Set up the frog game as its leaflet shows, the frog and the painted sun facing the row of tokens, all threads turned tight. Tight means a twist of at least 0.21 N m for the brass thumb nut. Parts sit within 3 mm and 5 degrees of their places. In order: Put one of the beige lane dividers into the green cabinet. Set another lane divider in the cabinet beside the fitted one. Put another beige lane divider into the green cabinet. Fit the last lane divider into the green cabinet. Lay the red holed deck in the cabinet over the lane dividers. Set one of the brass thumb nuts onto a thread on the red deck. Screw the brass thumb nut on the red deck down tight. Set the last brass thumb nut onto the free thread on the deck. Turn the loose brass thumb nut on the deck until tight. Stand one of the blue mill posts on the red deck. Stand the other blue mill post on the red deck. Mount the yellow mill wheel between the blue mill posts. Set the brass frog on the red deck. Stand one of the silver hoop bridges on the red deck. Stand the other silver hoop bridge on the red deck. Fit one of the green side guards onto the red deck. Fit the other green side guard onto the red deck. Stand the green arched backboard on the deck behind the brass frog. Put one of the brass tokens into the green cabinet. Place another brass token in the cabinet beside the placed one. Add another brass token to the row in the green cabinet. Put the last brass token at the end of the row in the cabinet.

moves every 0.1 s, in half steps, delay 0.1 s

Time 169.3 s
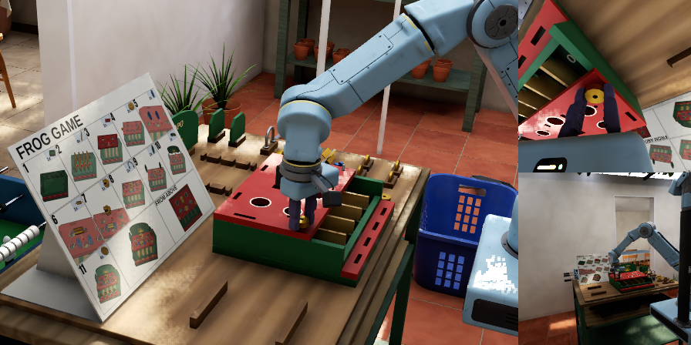C524 R527656537499600500419499441025e595562548

R494500513500612502500
R495500515500614502500
R498500514500616502500
R502500514500614502500
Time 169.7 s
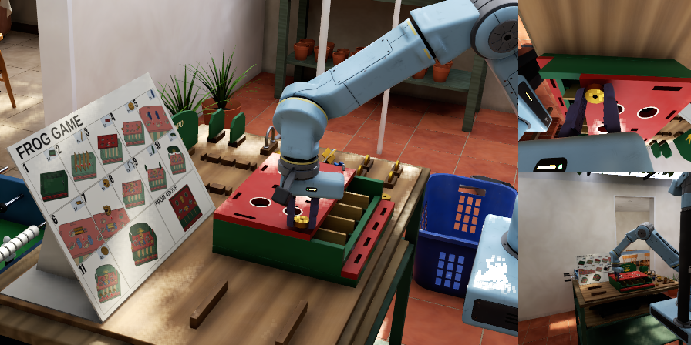C524 R526656540499600500403499522025e597564541

R504500513500614502500
R506500511500614502500
R507498509500612502500e512520449
R505498507500578502500e508516461
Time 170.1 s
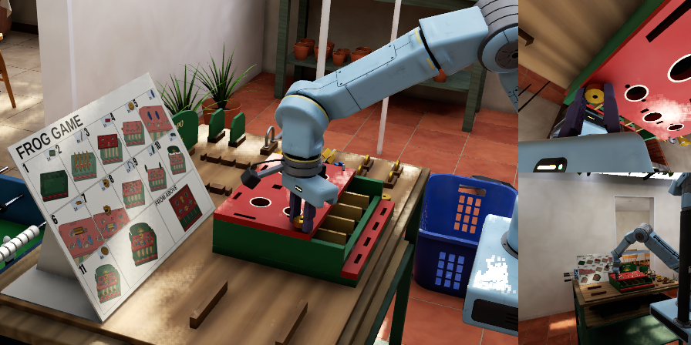C524 R528656542499600500453500589025e599566532

R499498504500534502500
hold
hold
R497498504500500502511
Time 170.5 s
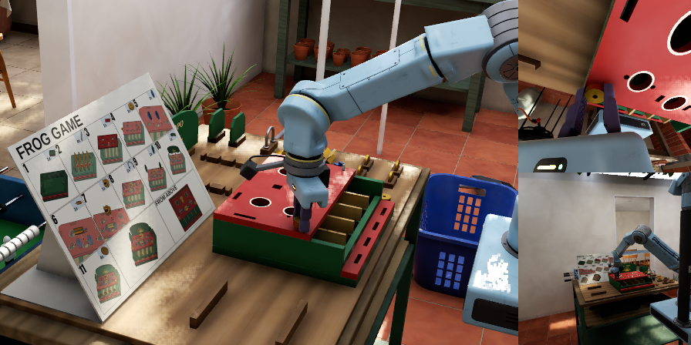C524 R528656542499600500477500597025e600569527

hold
R498500502
hold
R500502500500498500500
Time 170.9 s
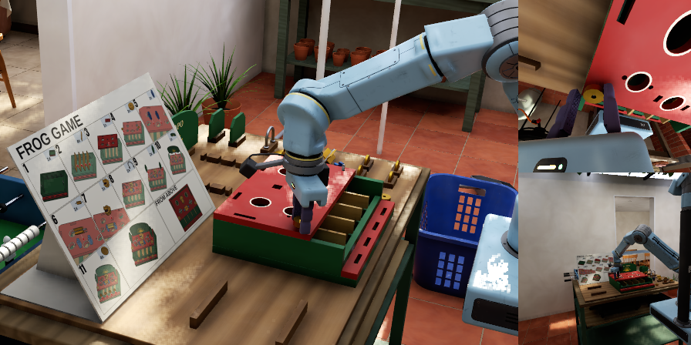C524 R528656543498600500478500597036e600569527

R499502504500492500500
R497502504500472498500
R492500499502432498500
R487500494502398500500
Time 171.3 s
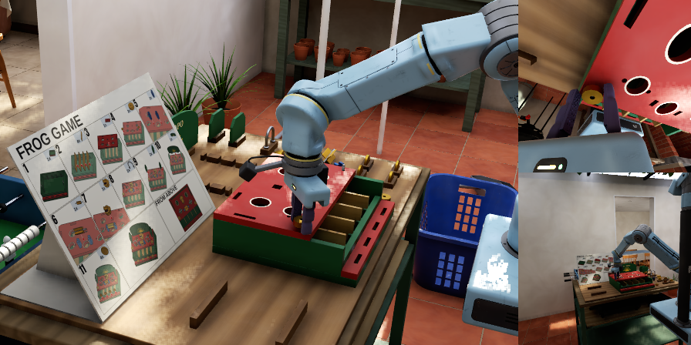C524 R528656543499600500462500593036e599568529

R487498490500384500500
R490500488500384500500
R492498485500382500500
R497500483502380498500
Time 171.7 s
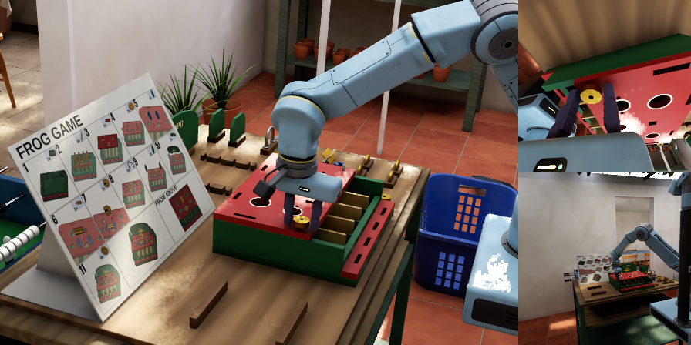C524 R525656541498600500405498532036e597565538

R501500482502380498500
R505500483500382500500
R509498485500384500500
R512498488500382500500
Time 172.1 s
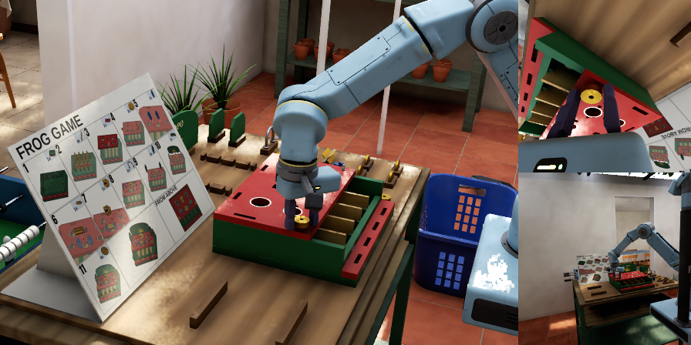C524 R525656537499600500411499455036e595563545

R514500490502382500500
R515500494502384500500
R517500497500382498500
R516500501500382498500
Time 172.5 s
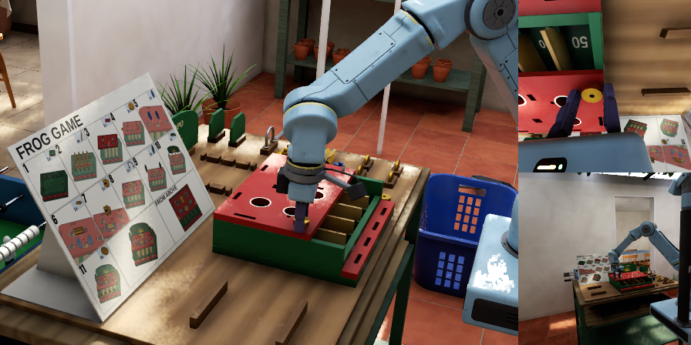C524 R528655535498600500489500401036e595560553

R517500505500382500500
R517498507500384500500
R513498510502384500500
R508500513502386500500
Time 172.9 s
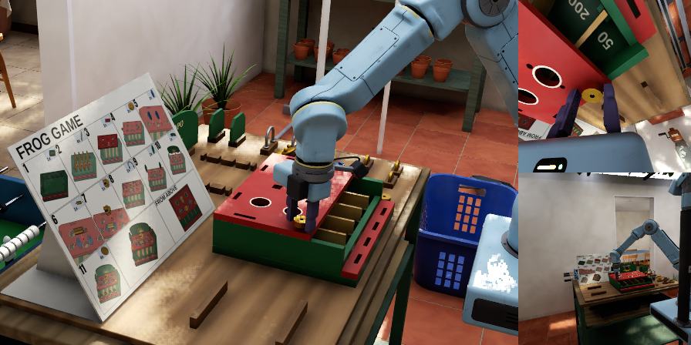C524 R532655536499600500562501422036e595558561

R508500515500388500500
R505500517500390500500e497500532
R500500514500392500500
R496500513500392500500
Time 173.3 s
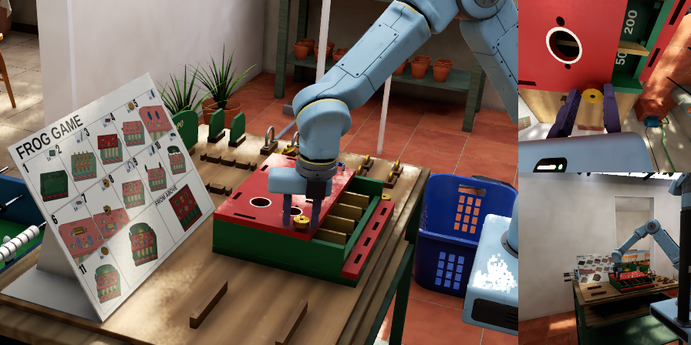C524 R533655540498600500600502506036e594558569

R493500515500392498500
R491498515500394498500
R491498507500414500500
R492500501500448500464
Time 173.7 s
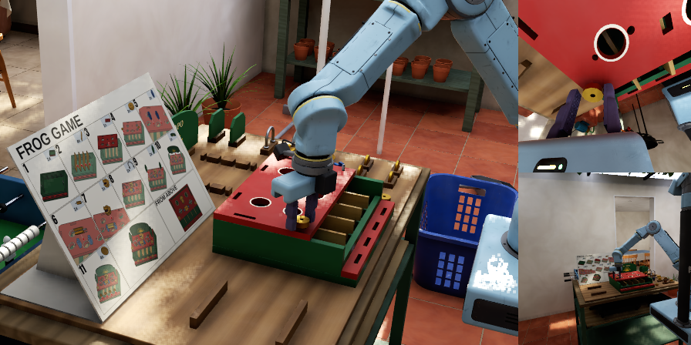C524 R532655542499600500566501575036e592560577

R494500497500476500500
R496500497500492500500
R500500500
hold
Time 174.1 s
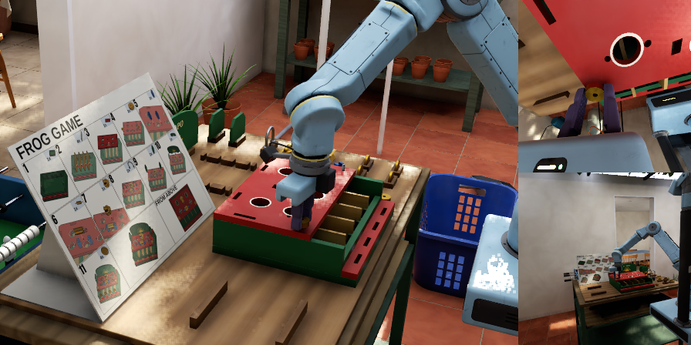C524 R531655542499600500553500585025e590561579

R502500498500528500500
R505500495500572500500
R508500491500600500500
R506500489500606502500
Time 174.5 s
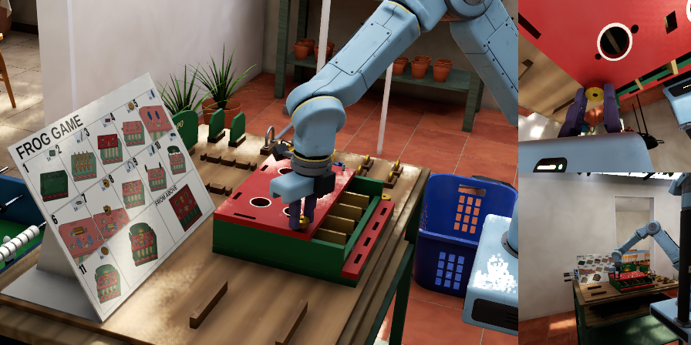C524 R531655542499600500572501569025e591560577

R504500488500610502500
R500500488500608502500
R498500488500610502500
R496502487500614502500
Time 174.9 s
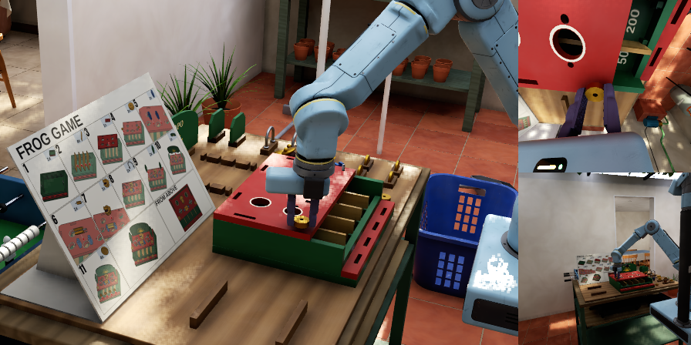C524 R532655539499600500599501485025e593559569

R494502489500612502500
R489502490500612502500
R489502492500614502500
R487502494500612502500
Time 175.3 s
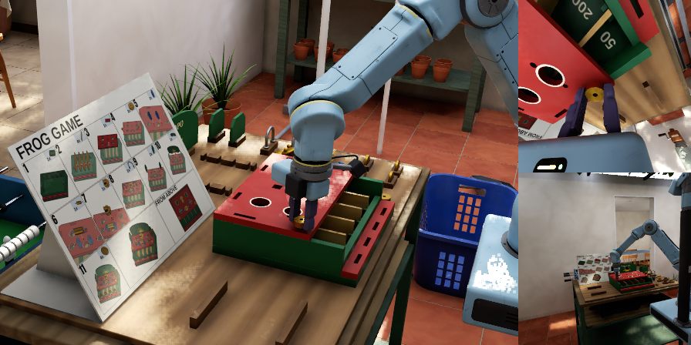C524 R531655537499600500554501416025e594559562

R486502498500610502500
R486502500500610502500e503508460
R486502502500612502500
R487502504500614502500
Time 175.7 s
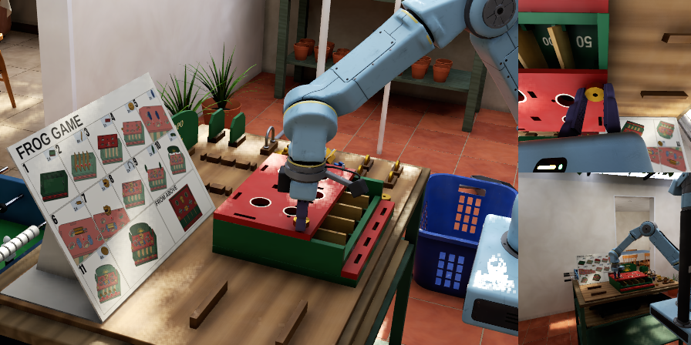C524 R528655536499600500473500404025e595560554

R489502508500612502500
R490502509500612502500
R492502511500612502500
R494502511500612502500
